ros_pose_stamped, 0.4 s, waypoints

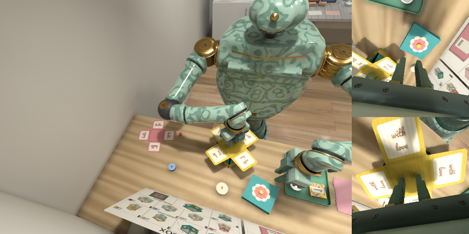R 367 -59 108, 1 0 -100, -73 68 0, 24. L 489 118 161, 1 -30 -95, 100 0 1, 22. Base. Camera 804 -59 859, -54 -31 -78, -33 93 -14
right_pose: {position: {x: 0.3671, y: -0.0593, z: 0.1082}, orientation: {x: -0.400, y: 0.916, z: -0.001, w: 0.003}}
right_gripper: {position: 0.0239}
left_pose: {position: {x: 0.4888, y: 0.1180, z: 0.1614}, orientation: {x: 0.698, y: 0.700, z: -0.105, w: 0.109}}
left_gripper: {position: 0.0218}
base: {forward: 0.0000, left: 0.0000, turn_left: 0.000}

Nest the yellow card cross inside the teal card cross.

right_pose: {position: {x: 0.3669, y: -0.0594, z: 0.0843}, orientation: {x: -0.400, y: 0.917, z: 0.000, w: 0.006}}
left_pose: {position: {x: 0.4887, y: 0.1179, z: 0.1616}, orientation: {x: 0.698, y: 0.700, z: -0.105, w: 0.109}}
base: {forward: -0.0001, left: 0.0000, turn_left: 0.000}
